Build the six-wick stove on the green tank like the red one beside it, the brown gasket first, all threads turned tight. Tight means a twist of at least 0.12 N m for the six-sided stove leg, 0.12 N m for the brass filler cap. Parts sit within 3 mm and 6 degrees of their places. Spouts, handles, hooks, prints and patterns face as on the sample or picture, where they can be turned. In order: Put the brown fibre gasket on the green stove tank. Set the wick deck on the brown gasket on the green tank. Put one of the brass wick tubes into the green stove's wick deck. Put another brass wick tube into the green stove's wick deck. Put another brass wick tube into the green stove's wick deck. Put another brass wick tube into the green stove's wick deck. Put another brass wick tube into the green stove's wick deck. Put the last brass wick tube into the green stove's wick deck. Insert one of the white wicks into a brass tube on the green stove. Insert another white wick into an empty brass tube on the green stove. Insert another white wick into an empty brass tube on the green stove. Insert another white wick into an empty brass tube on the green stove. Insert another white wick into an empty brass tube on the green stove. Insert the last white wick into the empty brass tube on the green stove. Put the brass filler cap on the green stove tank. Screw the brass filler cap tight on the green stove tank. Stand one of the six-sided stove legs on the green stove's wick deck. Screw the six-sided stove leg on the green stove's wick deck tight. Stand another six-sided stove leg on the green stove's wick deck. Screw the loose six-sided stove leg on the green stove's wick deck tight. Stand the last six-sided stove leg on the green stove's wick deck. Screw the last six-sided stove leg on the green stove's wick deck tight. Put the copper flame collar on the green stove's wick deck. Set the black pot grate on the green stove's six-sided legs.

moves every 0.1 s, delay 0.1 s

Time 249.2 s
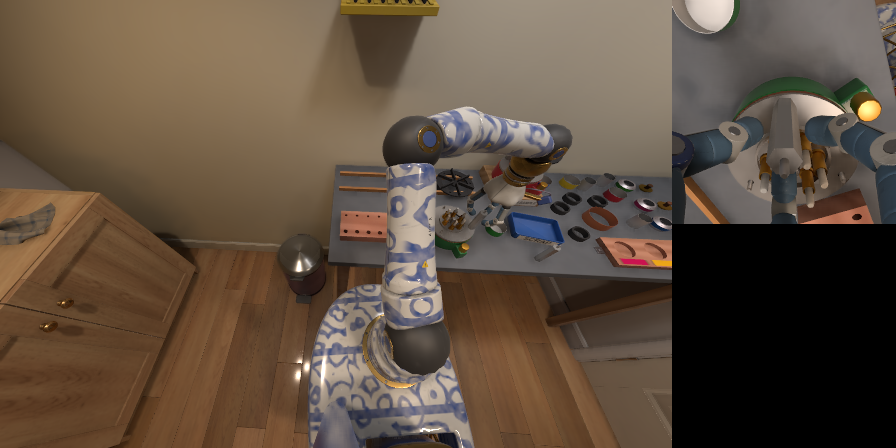C556 R609639348501600500416501446032t500476646i521512647m479512646e530563328

R500500500500495500500
R500500500500486500500
R500500500500474500500
R500499500500461500500
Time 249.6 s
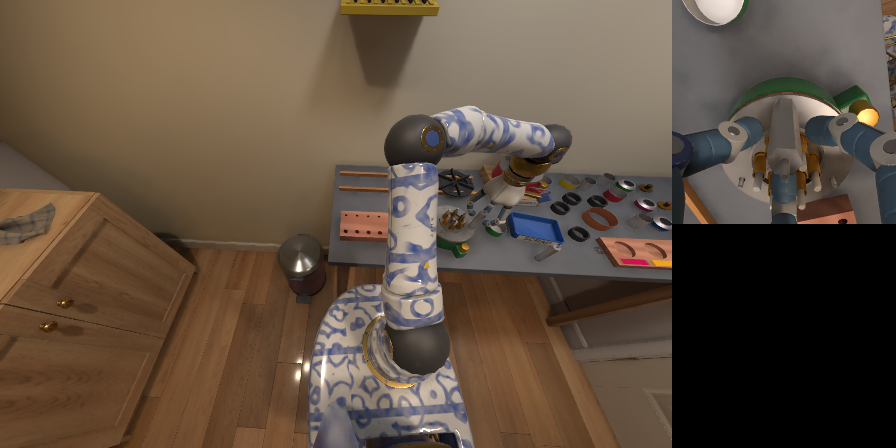C556 R609640348501600500425501433033t500476646i521512647m479512646e531562327

R500499500500451500500e507487488
R500499500500445500500
R500500500500443499500
R500500499500443499500
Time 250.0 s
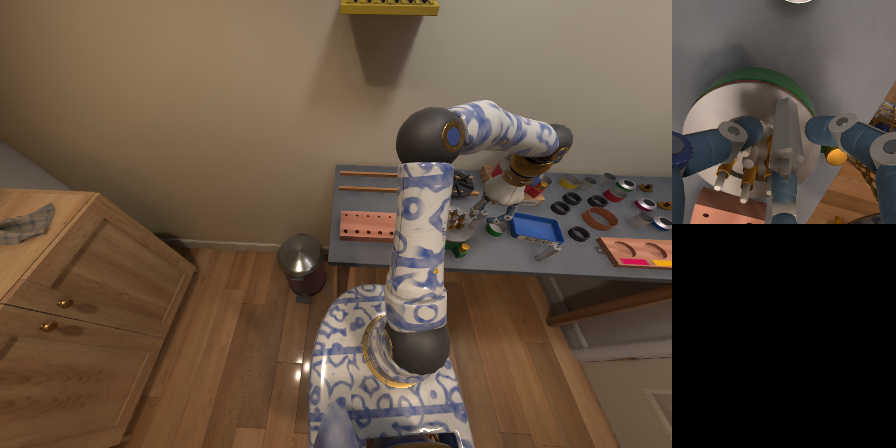C556 R609639348500600500488500401033t500476646i521512647m479512646e534557322

R500499500500444500500
R500499500500444500500
R500500500500444499500
R500500499500443499500e509491488
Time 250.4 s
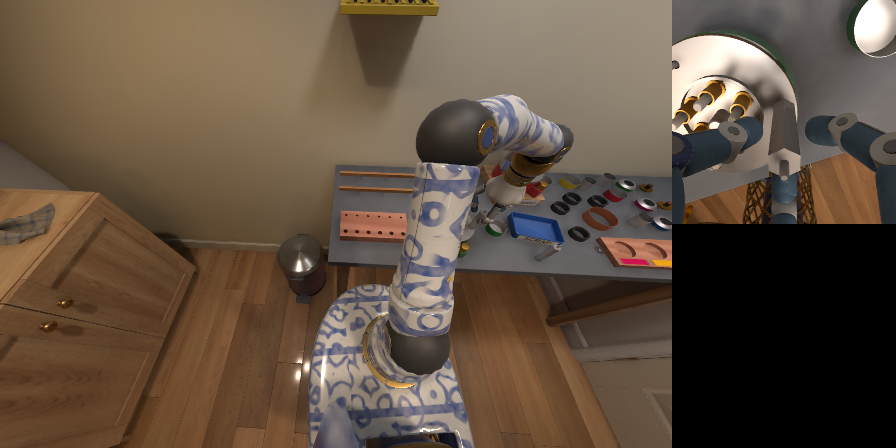C556 R609639348500600500564500423033t500476646i521512647m479512646e539550315

R500499500499443499500
R500499500499444500500
R500499500500444500500
R500500500500443500500
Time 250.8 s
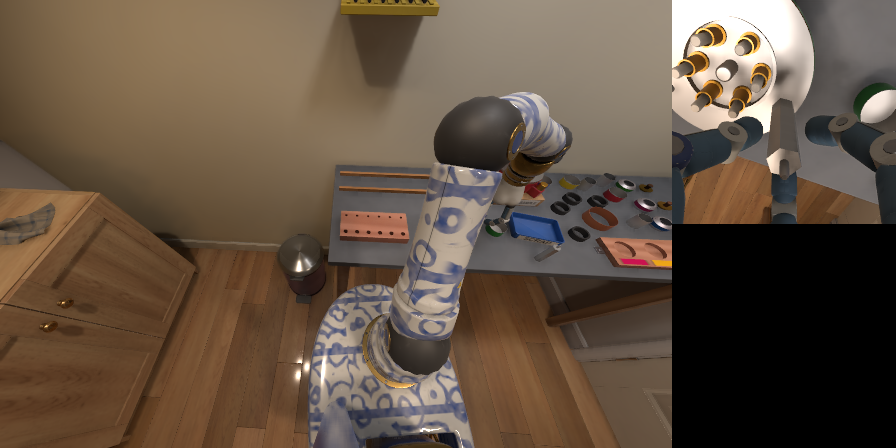C556 R609639348501600500600499495033t500476646i521512647m479512646e543547310

R500500500500444500500
R500499500500444499500
R500499500499444499500
R500500500499443500500
